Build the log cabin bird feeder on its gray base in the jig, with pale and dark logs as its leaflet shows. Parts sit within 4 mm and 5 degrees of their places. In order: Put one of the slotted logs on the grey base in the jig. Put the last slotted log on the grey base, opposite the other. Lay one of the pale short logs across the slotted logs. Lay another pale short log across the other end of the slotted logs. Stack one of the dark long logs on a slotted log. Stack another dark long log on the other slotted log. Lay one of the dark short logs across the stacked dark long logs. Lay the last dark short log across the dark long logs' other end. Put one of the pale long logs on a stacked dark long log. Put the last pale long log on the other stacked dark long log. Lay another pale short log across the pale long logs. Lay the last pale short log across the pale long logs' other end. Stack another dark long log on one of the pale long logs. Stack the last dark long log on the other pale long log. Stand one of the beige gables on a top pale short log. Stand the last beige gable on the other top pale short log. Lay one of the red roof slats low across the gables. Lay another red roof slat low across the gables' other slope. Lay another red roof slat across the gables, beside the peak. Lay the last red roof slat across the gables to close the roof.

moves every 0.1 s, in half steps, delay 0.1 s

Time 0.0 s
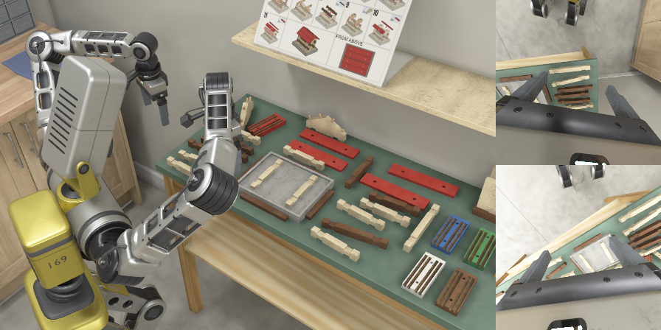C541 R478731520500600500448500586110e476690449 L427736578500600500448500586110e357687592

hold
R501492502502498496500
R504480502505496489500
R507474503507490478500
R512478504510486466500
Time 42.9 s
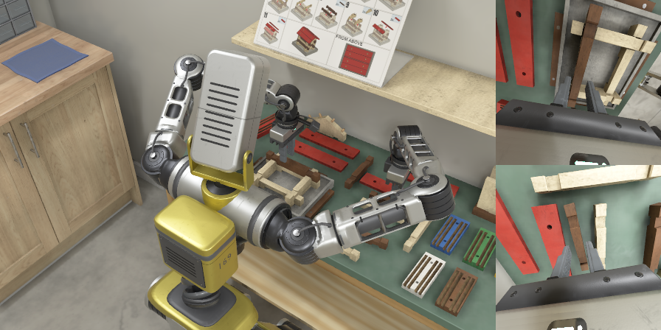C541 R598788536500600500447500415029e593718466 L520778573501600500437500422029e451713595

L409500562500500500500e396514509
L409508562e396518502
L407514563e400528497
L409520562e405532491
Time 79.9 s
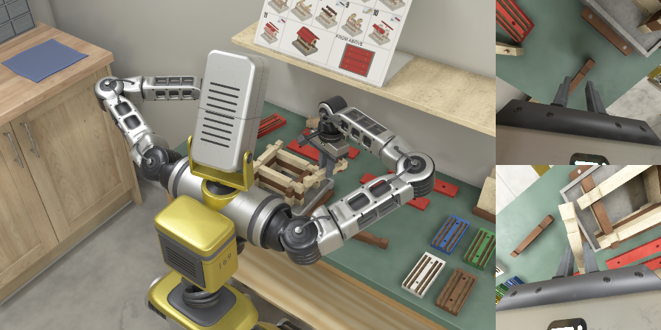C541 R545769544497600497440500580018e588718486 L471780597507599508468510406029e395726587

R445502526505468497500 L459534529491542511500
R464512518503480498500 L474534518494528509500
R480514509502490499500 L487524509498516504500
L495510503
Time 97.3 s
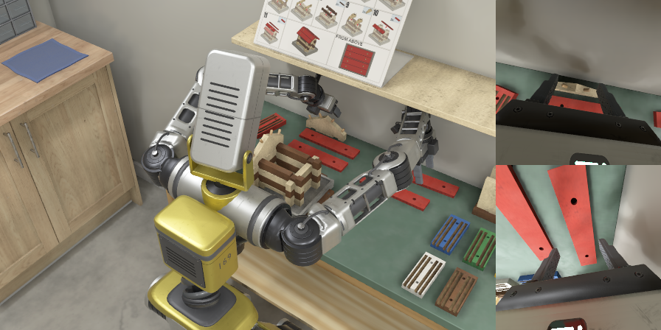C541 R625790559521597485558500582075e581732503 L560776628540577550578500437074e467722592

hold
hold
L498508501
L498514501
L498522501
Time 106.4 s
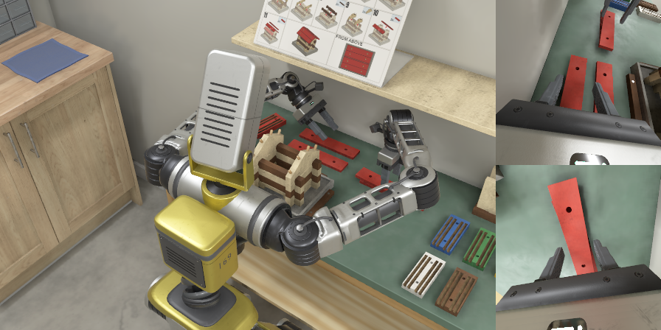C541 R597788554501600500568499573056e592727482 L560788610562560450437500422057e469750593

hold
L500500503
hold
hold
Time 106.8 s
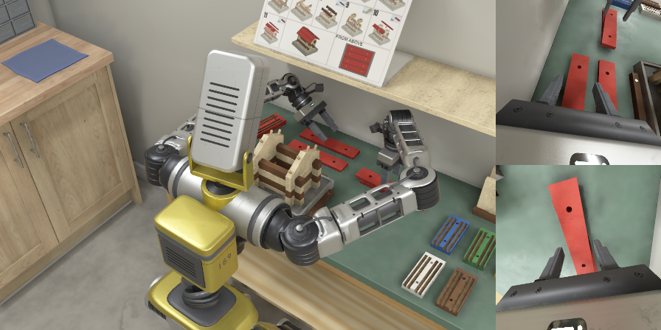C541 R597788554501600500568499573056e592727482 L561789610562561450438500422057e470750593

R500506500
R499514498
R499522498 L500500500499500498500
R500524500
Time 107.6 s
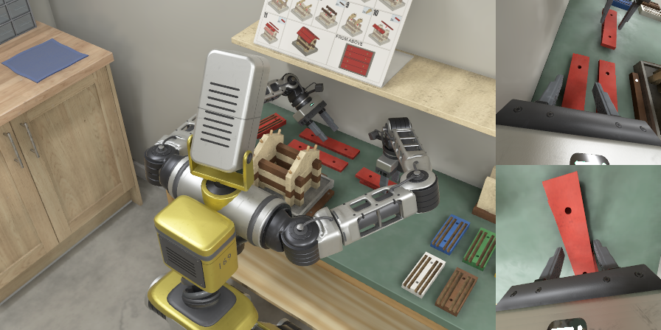C541 R597795554501600500568499573056e592730482 L561789610562560450438500422057e470750593

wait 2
R500500500
hold
R500500500500500500460
R500500500500500500460
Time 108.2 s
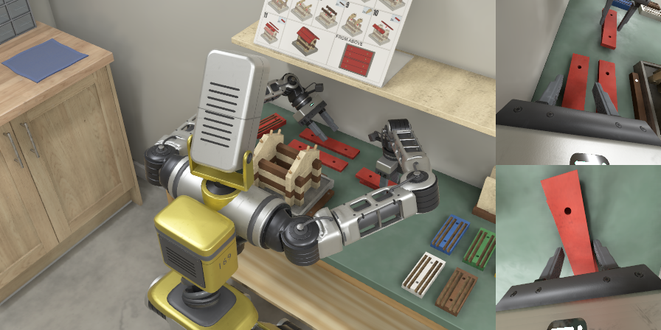C541 R597796554501600500568499573055e592730482 L561789610562560450438500422057e470750593

R500500500500500500460
R500500500500500500490
R500496500500500500490
R497480500501500502490
R492460499504502499500
R469444495511504495500e502464469
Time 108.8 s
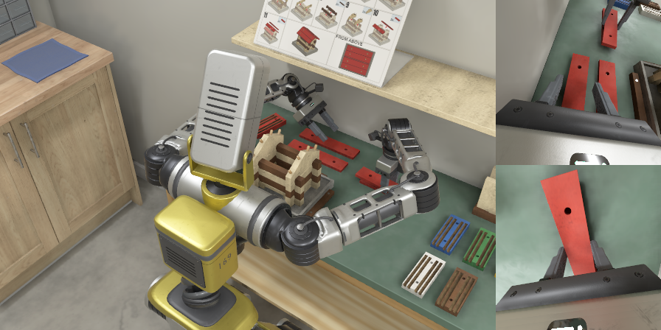C541 R597794554501600501568499573045e592730482 L561789610562560450438500422057e470750593

R444436490518508495500
R429430489522510497500
R421426492523512498500
R419422496517512503500
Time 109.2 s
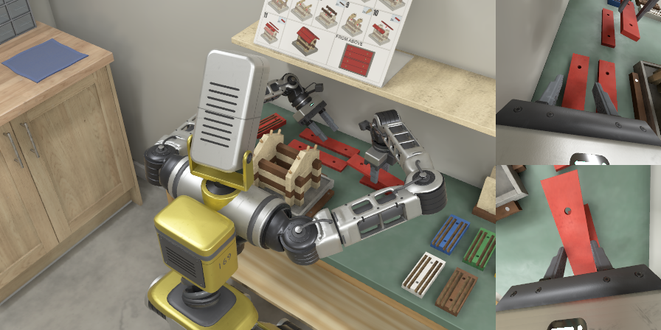C541 R586781552505599513572487568045e593722473 L561789610562560450438500422057e470750593

R420420501510510507500
R419420503506508508500
R417422500503504505500e477454516
R413428495502500503500e473450517
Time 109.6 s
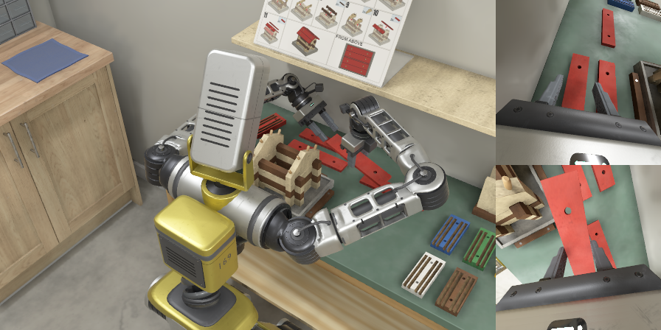C541 R569763552503597523578483561045e591714471 L561789610562560450438500422057e470750593

R408438491503498500500
R403452488503494493500
R398464484504492488500
R397478482504490485500
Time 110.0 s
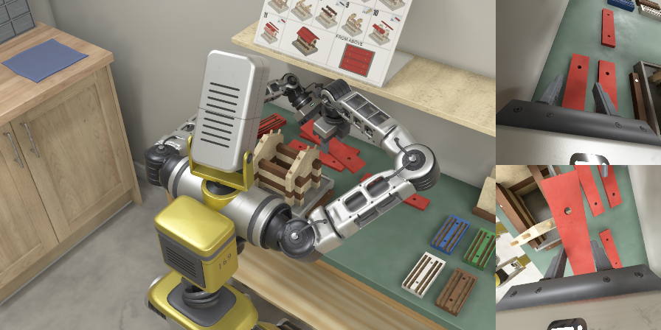C541 R549750550504597525577481561045e584704476 L561789610562560450438500422057e470750593

R397494482506488481500
R397510482508488477500e434446542
R399520486510488476500e420446547
R407530490510488476500
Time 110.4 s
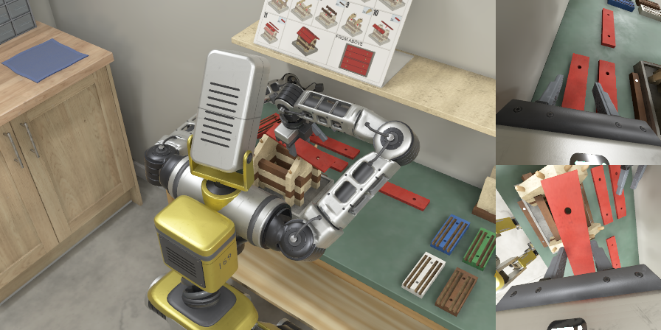C541 R526748546517594530567467566045e572692484 L561789610562560450438500422057e470750593

R421536495511490478500
R448534500507494483500
R471528504503496490500
R488516504502498496500
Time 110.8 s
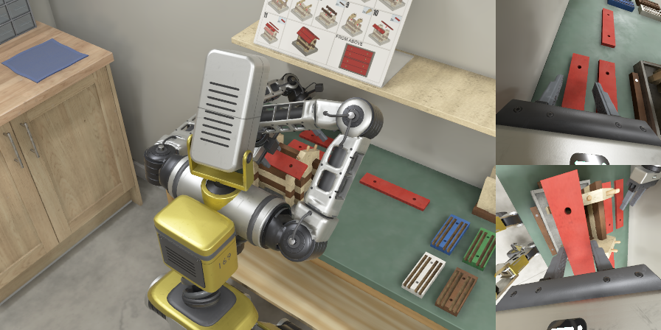C541 R509755545530587538556451567045e554685495 L560789610562560450438500422057e470750593

hold
R502500499
hold
hold
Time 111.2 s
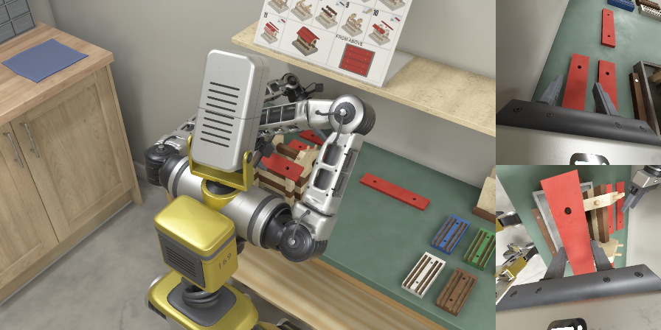C541 R507757546531586539554450567045e552685497 L561789610562560450438500422057e470750593

R501504502 L498506501
R503510505 L498514501
R503512505500498500500 L500520500
R503510505 L499522498
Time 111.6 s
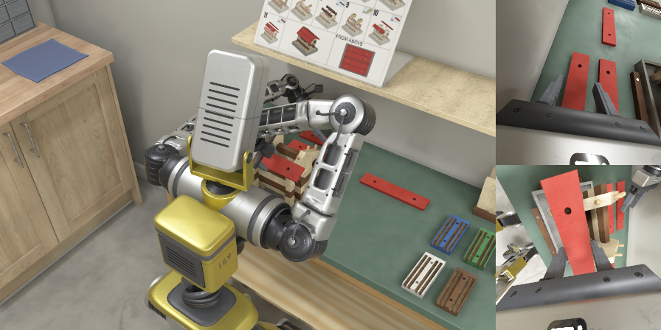C541 R508758546531586539554450567045e552685497 L560790611562560450438500422057e470751593

R503510505 L499524498
R503510505 L500522500
R503510505 L502516499
R503508505 L500510500
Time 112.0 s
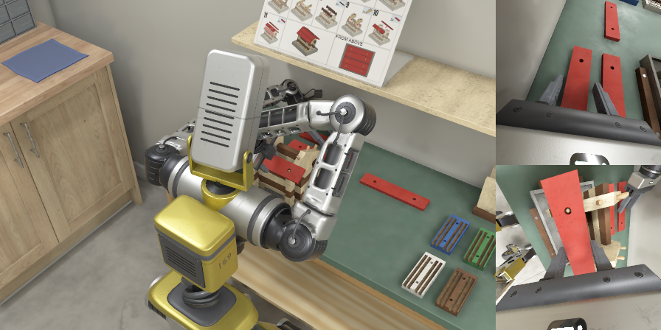C541 R508761547531587539554450568045e553686498 L560795611562560450438500422057e471753592

R502508503
R502508503 L500502500
hold
hold
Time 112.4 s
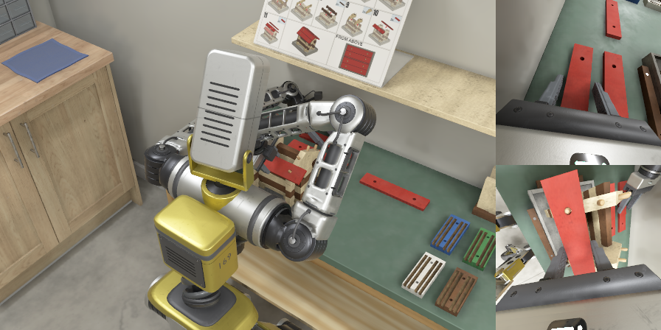C541 R509762548531586539554450568045e553687499 L560796611562560450438500422057e472754592

hold
R500502500500500500511 L500500500500500500460
L500500500500500500460
L500500500500500500460
L500500500500500500490
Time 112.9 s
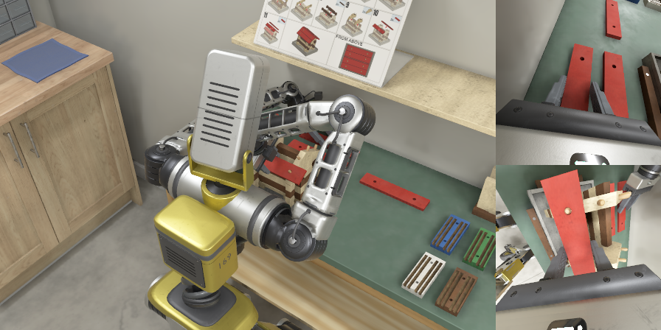C541 R509762548532586540553449568045e552687499 L560796610562560450438500422045e472754592

L500500500500500500490
L498500501500500500490
hold
L500500500
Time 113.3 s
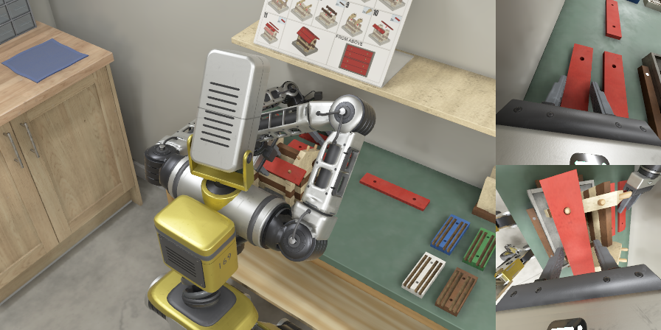C541 R509763548532586540553449568056e552687499 L560796611562560450438500422045e471754592

R500492497
R499478491498500501500
R512466486496500501500
R537458486492500499500
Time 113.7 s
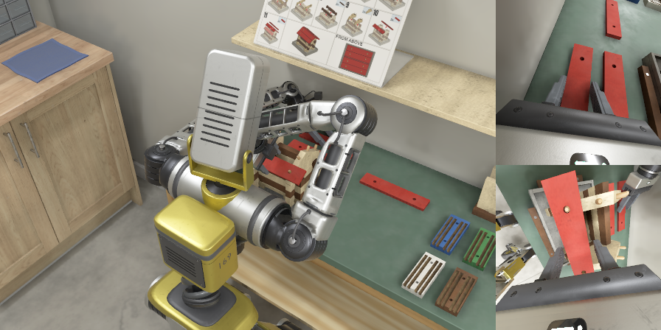C541 R509760547531587539554450568056e553686498 L560796610562560450438500422045e471754592

R564456487487500499500
R585456489486498500500
R599468494484498502500e568522444
R606488501486500500500e561528452
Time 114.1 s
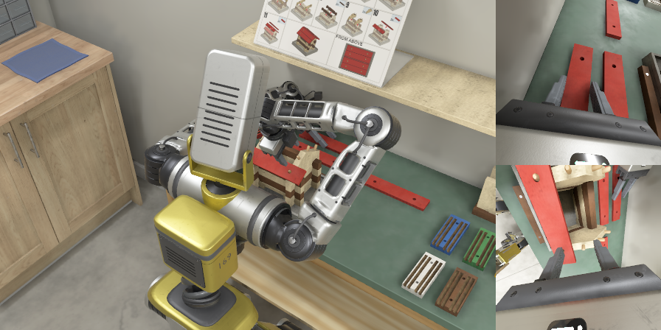C541 R525750544530590531553457573056e565688489 L560796610562560450438500422045e471754592

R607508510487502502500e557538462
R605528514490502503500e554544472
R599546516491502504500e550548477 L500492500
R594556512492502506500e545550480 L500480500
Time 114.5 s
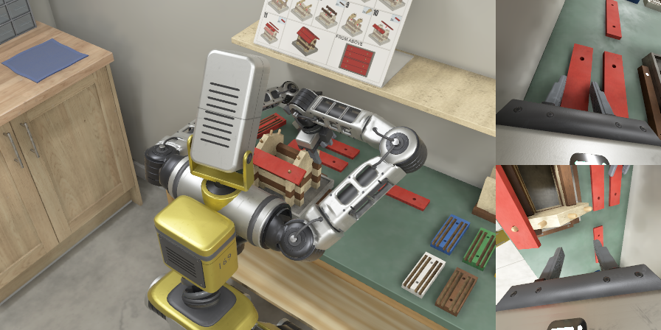C541 R548753546528593522555466576056e578696480 L560796610562560450438500422045e471754592

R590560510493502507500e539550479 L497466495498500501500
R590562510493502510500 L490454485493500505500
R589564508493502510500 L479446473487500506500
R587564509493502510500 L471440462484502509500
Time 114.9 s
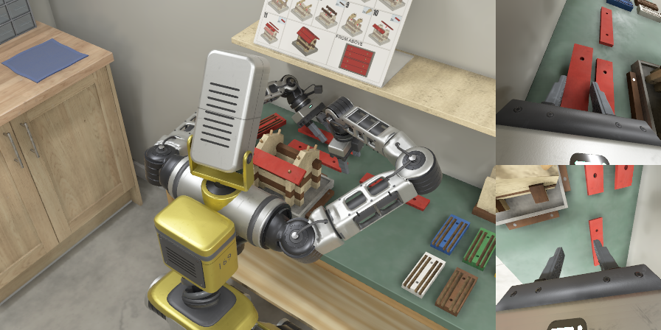C541 R568767548521596515558475578056e587707475 L559788608561560448438496422046e468751594

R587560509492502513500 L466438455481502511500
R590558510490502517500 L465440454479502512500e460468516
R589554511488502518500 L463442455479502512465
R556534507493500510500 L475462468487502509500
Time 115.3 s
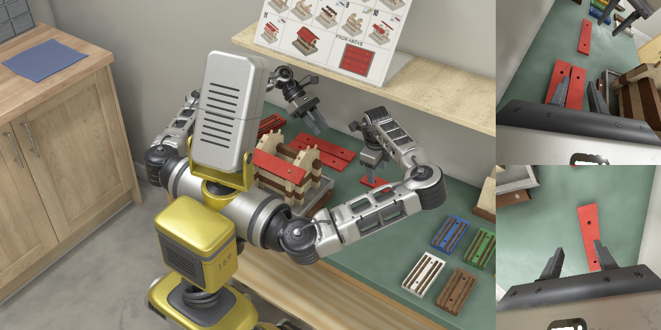C541 R588780550510599508561488578056e592718474 L551775599556557440438480424035e458745599

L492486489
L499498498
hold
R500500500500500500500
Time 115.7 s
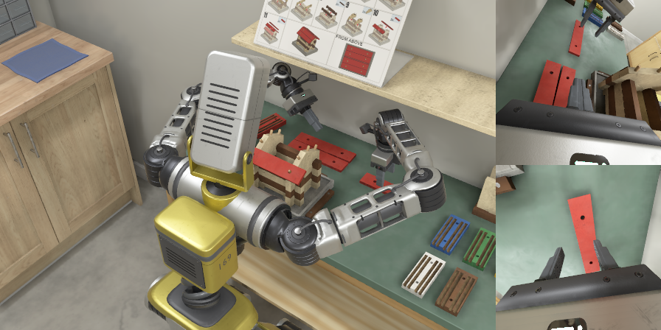C541 R593783550507600506561491578056e592722475 L549771596554556437439475425000e454743599

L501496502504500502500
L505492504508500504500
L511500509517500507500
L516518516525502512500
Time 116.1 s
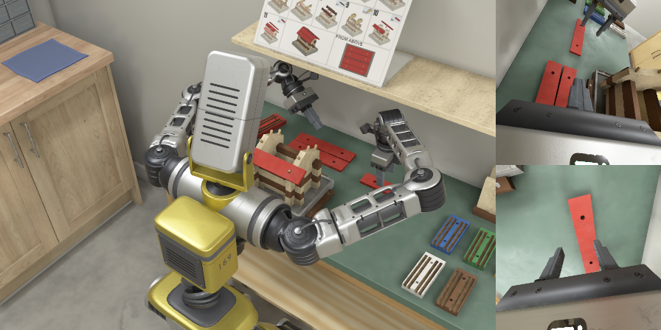C541 R593783550507600506561491578056e592722475 L550770597552560440439477424000e455741599

L519538521535504515500
L525554524543504519500
L523562525542504522500
L522564524539504521500
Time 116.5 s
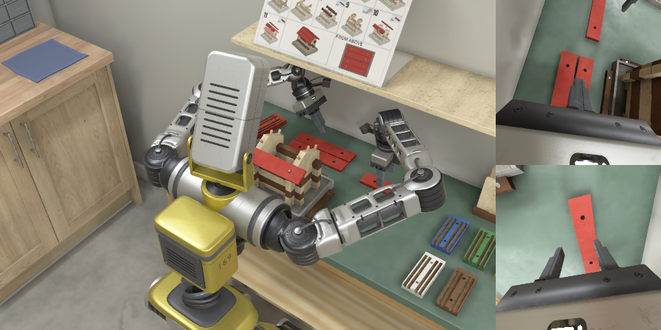C541 R593783550507600506561491578056e592722475 L555780601542580458439491421000e464737596

L515558518530504515500
L508546511517502507500
L503530505507500503500
L501514502
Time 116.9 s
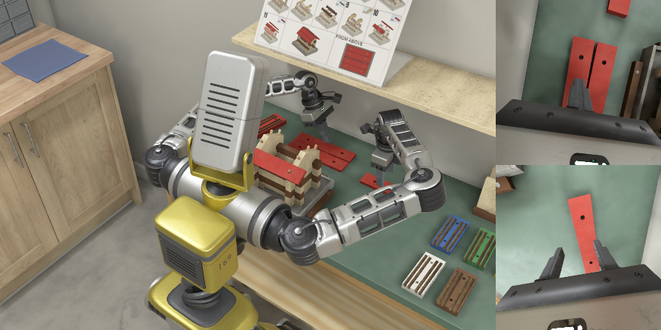C541 R593783550507600506561491578056e592722475 L557791605533590473437500422000e472737592

hold
hold
hold
L498506501
L497516502
